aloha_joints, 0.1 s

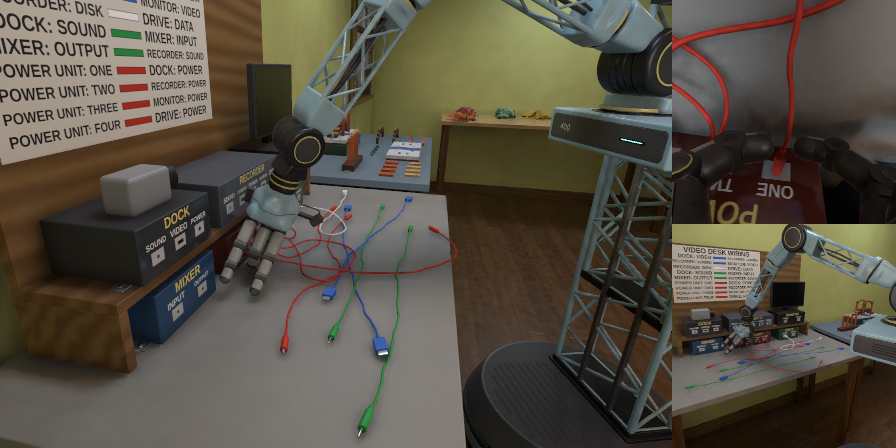R joints -7 62 -3 83 -20 17 -53, 910 46 24, 33 -10 -94, 22 98 -3, 17, tips 0 -21 158, 30 125 157, 0 19 160, -30 124 157. Torso joints 583. Camera 847 884 421, -12 -93 -35, -99 12 2
[-0.127, 1.088, -0.044, 1.445, -0.349, 0.299, -0.927, 0.11, 0.000, -0.021, 0.158, 0.030, 0.125, 0.157, 0.000, 0.019, 0.160, -0.030, 0.124, 0.157, 0.583]

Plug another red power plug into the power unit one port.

[-0.132, 1.069, -0.047, 1.468, -0.349, 0.294, -0.923, 0.11, 0.000, -0.021, 0.158, 0.030, 0.124, 0.157, 0.000, 0.019, 0.160, -0.030, 0.125, 0.156, 0.583]
